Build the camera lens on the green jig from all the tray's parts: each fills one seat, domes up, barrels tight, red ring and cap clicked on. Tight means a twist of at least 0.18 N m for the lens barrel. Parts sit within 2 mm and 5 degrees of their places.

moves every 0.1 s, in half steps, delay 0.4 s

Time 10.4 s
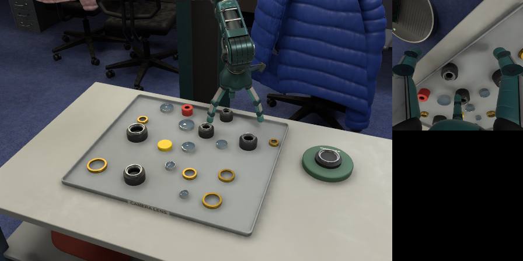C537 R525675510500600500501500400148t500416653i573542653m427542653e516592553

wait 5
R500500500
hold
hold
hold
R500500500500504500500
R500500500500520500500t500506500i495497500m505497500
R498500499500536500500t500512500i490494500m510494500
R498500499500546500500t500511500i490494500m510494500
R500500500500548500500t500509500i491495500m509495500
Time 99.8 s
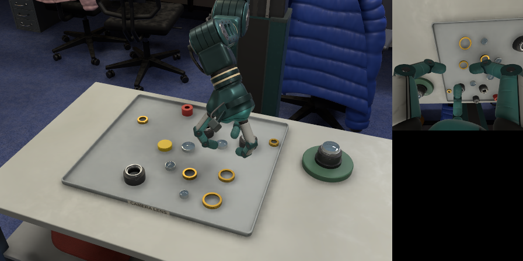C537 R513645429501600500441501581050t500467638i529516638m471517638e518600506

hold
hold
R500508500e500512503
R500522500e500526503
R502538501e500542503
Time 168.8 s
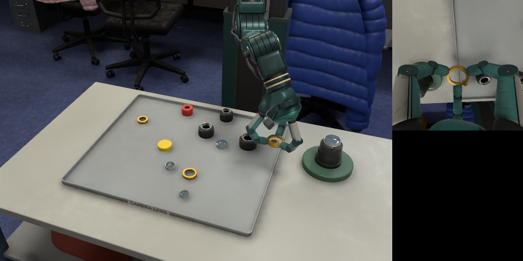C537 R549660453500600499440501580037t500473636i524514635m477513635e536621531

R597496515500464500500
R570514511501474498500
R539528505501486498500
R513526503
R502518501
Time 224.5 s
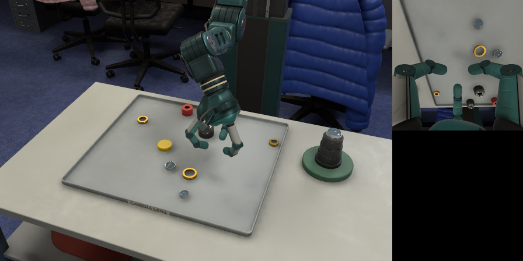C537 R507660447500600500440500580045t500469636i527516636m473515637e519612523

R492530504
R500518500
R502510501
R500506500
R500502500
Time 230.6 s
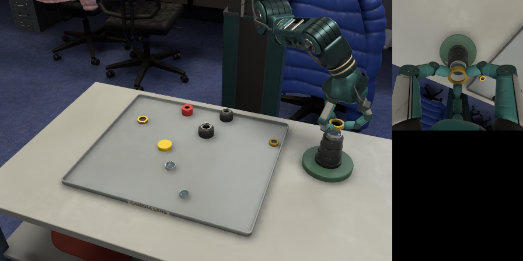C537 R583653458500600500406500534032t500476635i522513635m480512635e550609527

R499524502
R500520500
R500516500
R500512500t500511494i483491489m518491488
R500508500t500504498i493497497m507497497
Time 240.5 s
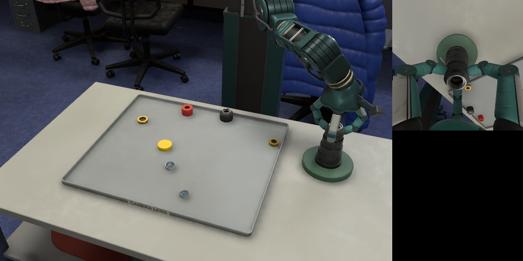C537 R582659459499600501400499499039t500470637i524514635m478513635e550604520

R506498499497568500500t500499500i501500500
Rt500498500i501501500m498501500
Rt500497500i501501499m498501500
R501500498502500501500t500496502i502501501m496502500
R500500500i502501502
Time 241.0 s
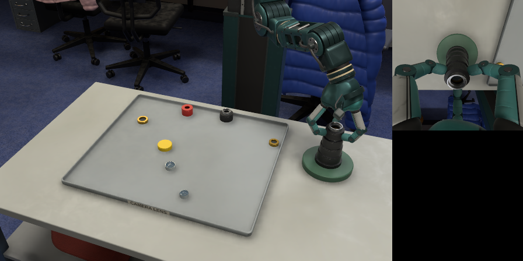C537 R583659459500600500442500582041t500469637i525515636m477513635e551614534

Rm498501500
hold
Rt500501500m499501502
R500498500500474500500m498501503
R497496500500426500500
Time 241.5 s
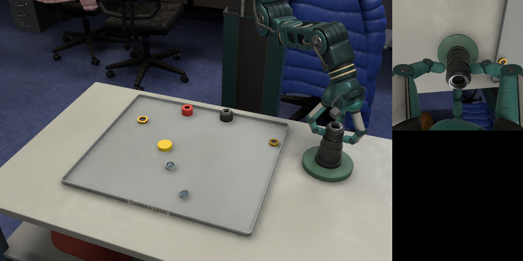C537 R583659459500600500446500584049t500465639i528516638m473516635e552614534

R497494498500390500500
R498496496501376498500
R501498496501374498500t500501500
R500500497501374498500
R501498498501378498500t500506497i496498498m504498498
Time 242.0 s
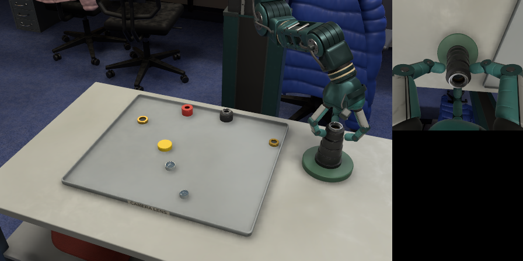C537 R583658459499600500421499562051t500466639i529517638m471517638e551613533

R501498498501382498500
R503498500501420498500t500504498
R500498500501506498500i497498500
R500500500500582500500i498499500
R498500503500618500500t500496501
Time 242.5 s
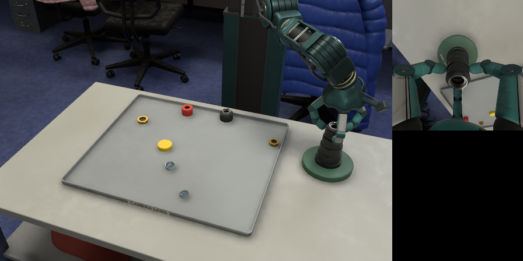C537 R583658458499600500410499457046t500469637i527516637m473516638e551600517

R499500504500624500500t500501500i495497497m507496497
R500500503500626500500t500505498i490494494m511493494
R503500502499626502500t500507497i489494493m511494494
R503500502497624500500t500503499i494497497m506497497
R503498502497594500500t500498500i501501501m499501501
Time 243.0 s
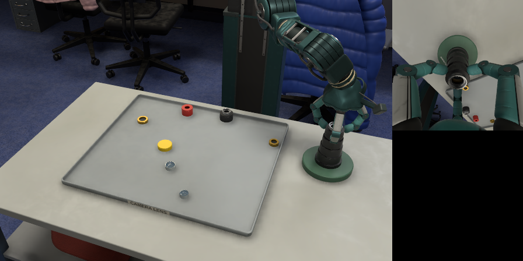C537 R583658458500600500400500492043t500469637i525514637m474515637e551602519

R502498501497506500500t500496501i505503503m495503503
R502500501499424502500t500496501i506503503m494503503
R500502497499382502500t500497502
R499500494500374500500
R501498496501374498500
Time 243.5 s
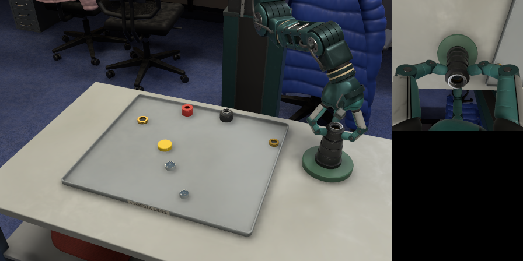C537 R583658459500600501436500577042t500469637i525515637m475514637e551613533

R500498497501378498500t500505498i497498497m503498497
R501498498501380498500t500506497i496497497m504497497
R502498501501400498500t500505498
R502498501501480498500i497498499m504498499
R500500500500564500500t500500501i497498500m501500500
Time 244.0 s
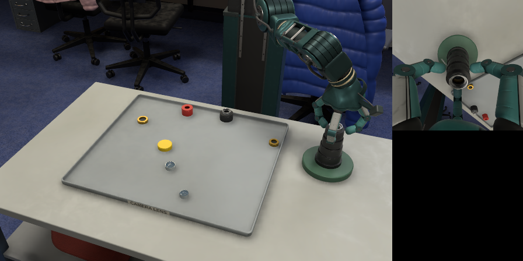C537 R583658458499600500401499484052t500466639i530517639m470517639e550605522

R499500502500612500500
R500498503500622500500t500501499i495497499m506497499
R499500504500624500500t500505497i490494496m511494496
R500502503500626500500t500506497i490494495m510494495
R500500503499626502500t500502499i497498498m502499498
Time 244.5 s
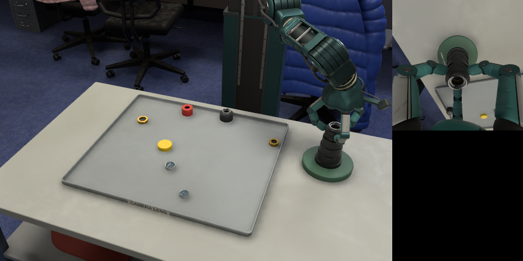C537 R583658458500600500407500464042t500471637i525514637m473515637e552597514

R503500502499614502500t500499501i501501500m497502500
R503500502497534500500t500498501i502501500
R500500503497442500500t500497501i502501500m497502501
R497502500499388502500t500497500i502501499m497502502
R501500496500376500500t500496502i503502501m497502503
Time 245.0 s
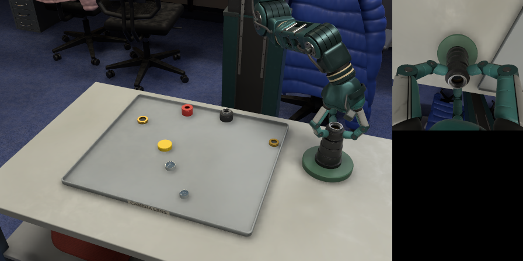C537 R583658458500600501427499568040t500471637i524514637m475514637e550612531

R501500496501376498500m498501502
R501498496501376498500t500502499i498499500m502499498
R501498498501380498500t500506498i495497499m504498498
R501498498500388497500m504498498
R500498500500452500500t500503499m503498499
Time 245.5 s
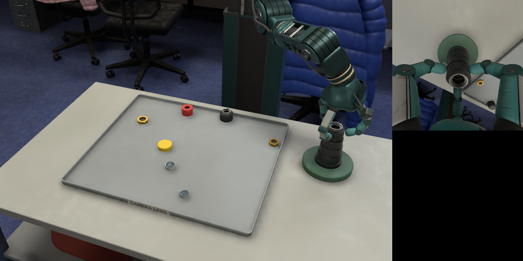C537 R583658459499600500401499512050t500467638i529517637m471517639e550609526

R500498500500540500500t500500499m501499499
R499500502500602500500t500497501i497498498m504498498
R499500504500622500500t500501499i492495495m509495495
R499500504500624500500t500506498i488493493m513493493
R502500504500624500500t500507497i488493493m512493493
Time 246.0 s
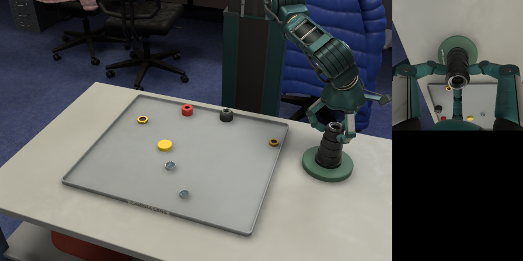C537 R583658458500600500422500438042t500471637i525515637m473516637e553593511

R503500502499626502500t500503499i494497497m505497497
R503500502499624502500t500499501i501500501m499501501
R503498502497562500500t500498501i502501501m498501501
R503500502497468500500t500497500i502501500m497502500
R500502500499400502500t500497500i501501500m497502501
